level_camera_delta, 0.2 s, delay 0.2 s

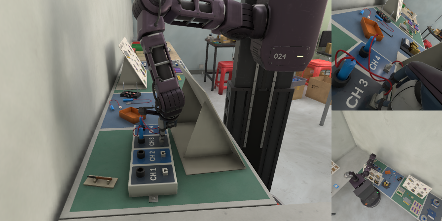R -11 402 683, -8 100 3, 2 -3 100, 0, tips 14 31 104, 19 49 105, 6 38 53, -8 36 48, -18 35 43. Base. Camera 460, 0 41 91, 100 0 0

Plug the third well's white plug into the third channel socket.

R496503500499487500499t501518492i498482492r500500500l500499501 B500500500
